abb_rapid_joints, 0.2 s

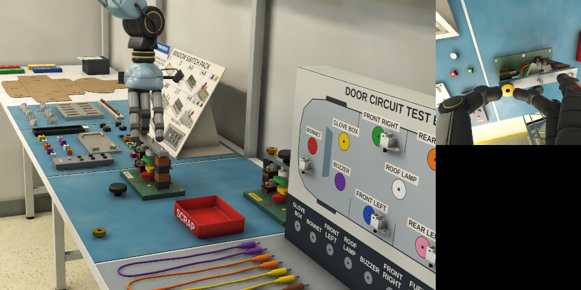R joints -33 30 -20 104 7 52 121, 663 165 131, -4 -9 -99, -35 -93 10, 18, tips 0 -23 158, 30 104 172, 0 18 160, -30 103 172. Torso joints 449. Base. Camera -37 -1268 564, 52 80 -28, 84 -54 4
MoveAbsJ [-32.9,29.8,-20.4,104.2,6.9,51.6,120.7], vmax, fine, tool0;
g_MoveTo 18.2;
Set_thumb [0.0,-23.1,157.9];
Set_index [30.3,103.6,171.8];
Set_middle [0.0,18.4,159.9];
Set_ring [-30.3,103.5,171.7];
Set_torso [449.5];
Set_base [0.0,0.0,0.0];

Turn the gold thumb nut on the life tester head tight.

MoveAbsJ [-35.8,31.5,-25.7,102.9,13.0,54.3,141.1], vmax, fine, tool0;
g_MoveTo 3.7;
Set_thumb [0.0,-12.1,152.9];
Set_index [30.3,99.6,173.8];
Set_middle [0.0,2.4,150.9];
Set_ring [-30.3,99.5,173.7];
Set_base [0.1,0.0,0.0];
